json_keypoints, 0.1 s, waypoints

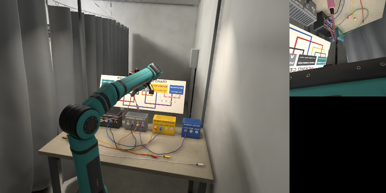R 523 -122 356, 34 57 -75, -86 50 -1, 2. Base. Camera -642 -194 721, 95 -1 -31, 0 -100 3
{"arm": {"points": [482.7, -190.0, 446.1, 532.6, -127.5, 355.9, 513.4, -116.4, 355.7]}, "base": [0.0, 0.0, 0.000]}

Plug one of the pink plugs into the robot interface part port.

{"arm": {"points": [488.9, -266.3, 402.9, 522.9, -203.3, 306.1, 504.1, -196.4, 306.1]}, "base": [-0.4, -0.3, 0.000]}
